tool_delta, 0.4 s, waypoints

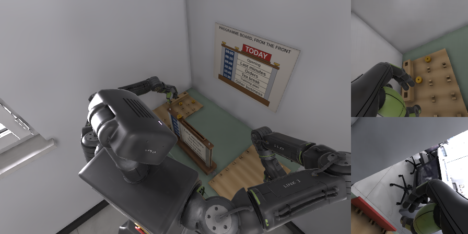R 293 800 304, -24 92 -30, 63 -8 -77, 13, tips 15 33 124, 24 61 125, 6 60 125, -10 40 66, -21 39 60. L -118 801 890, 0 100 0, -54 0 -84, 37, tips 15 -21 125, 24 -73 126, 6 -73 125, -10 -40 66, -22 -39 60. Base. Camera 939, -9 73 67, 99 12 0

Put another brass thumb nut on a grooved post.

R500500500500500500500t500500500i500501500m500500500r500500499l500500500 L500500500500500501501t500500500r500500500l501500499 B502505483
